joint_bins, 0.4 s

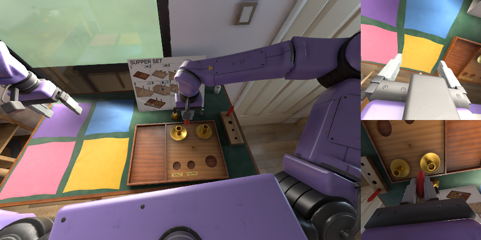R joints 129 31 61 117 92 85 -128, 407 -81 190, 0 -1 -100, 7 100 -1, 20. L joints 86 77 116 108 38 145 154, 441 387 265, 0 0 -100, 0 -100 0, 94. Torso joints 708. Base. Head -8 58. Camera 118 -9 630, 53 -7 -85, -14 -99 0

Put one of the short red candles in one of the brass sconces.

118 113 131 120 126 121 139 0 128 128 128 128 128 128 128 255 128 128 128 128 128 128
